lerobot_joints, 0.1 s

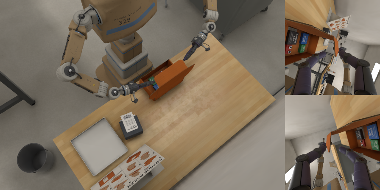R joints 85 54 -119 96 12 31 -91, 456 -142 252, 25 94 -25, -33 -16 -93, 33, tips 0 -25 146, 0 25 147. L joints 68 57 -90 97 -9 30 -100, 456 136 253, 25 -93 -25, 34 -16 93, 34, tips 0 25 146, 0 -25 147. Torso joints 566. Base. Camera 864 -560 1613, -26 23 -94, 61 79 3
{"right_j1.pos": 85.0, "right_j2.pos": 54.5, "right_j3.pos": -119.0, "right_j4.pos": 96.1, "right_j5.pos": 12.0, "right_j6.pos": 31.2, "right_j7.pos": -90.6, "right_grip.pos": 26, "right_thumb_x.pos": 0.0, "right_thumb_y.pos": -25.3, "right_thumb_z.pos": 146.2, "right_index_x.pos": 0.0, "right_index_y.pos": 24.6, "right_index_z.pos": 146.6, "left_j1.pos": 67.9, "left_j2.pos": 56.6, "left_j3.pos": -89.6, "left_j4.pos": 97.0, "left_j5.pos": -9.3, "left_j6.pos": 29.8, "left_j7.pos": -100.1, "left_grip.pos": 27, "left_thumb_x.pos": 0.0, "left_thumb_y.pos": 25.3, "left_thumb_z.pos": 145.9, "left_index_x.pos": 0.0, "left_index_y.pos": -24.8, "left_index_z.pos": 146.6, "t1.pos": 565.6, "forward.pos": 0.0, "left.pos": 0.0, "turn_left.pos": 0.0}

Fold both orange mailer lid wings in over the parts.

{"right_j1.pos": 87.9, "right_j2.pos": 55.3, "right_j3.pos": -117.1, "right_j4.pos": 92.5, "right_j5.pos": 4.6, "right_j6.pos": 36.3, "right_j7.pos": -77.0, "right_grip.pos": 28, "right_thumb_x.pos": 0.0, "right_thumb_y.pos": -26.0, "right_thumb_z.pos": 146.2, "right_index_x.pos": 0.0, "right_index_y.pos": 25.8, "right_index_z.pos": 146.5, "left_j1.pos": 71.0, "left_j2.pos": 56.8, "left_j3.pos": -88.0, "left_j4.pos": 92.8, "left_j5.pos": -16.9, "left_j6.pos": 34.4, "left_j7.pos": -87.3, "left_grip.pos": 28, "left_thumb_x.pos": 0.0, "left_thumb_y.pos": 25.0, "left_thumb_z.pos": 145.9, "left_index_x.pos": 0.0, "left_index_y.pos": -25.7, "left_index_z.pos": 146.6, "t1.pos": 565.6, "forward.pos": 0.1, "left.pos": 0.0, "turn_left.pos": 0.0}
